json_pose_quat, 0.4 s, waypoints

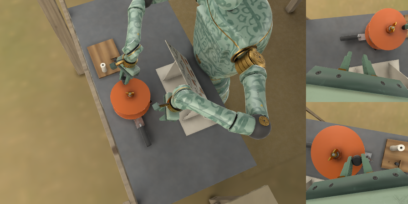R 602 30 157, 32 13 -94, 41 -91 1, 26. L 508 283 222, 32 -12 -94, -34 -94 0, 32. Base. Camera 696 583 1276, -15 -33 -93, -93 37 2
{"right": {"position": [0.602, 0.030, 0.157], "rotation": [0.032, -0.963, -0.205, -0.173], "gripper": 0.026}, "left": {"position": [0.508, 0.283, 0.222], "rotation": [0.031, 0.970, -0.170, 0.170], "gripper": 0.032}, "base": [0.000, 0.000, 0.000]}

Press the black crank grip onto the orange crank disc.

{"right": {"position": [0.600, 0.031, 0.160], "rotation": [0.032, -0.963, -0.206, -0.174], "gripper": 0.000}}
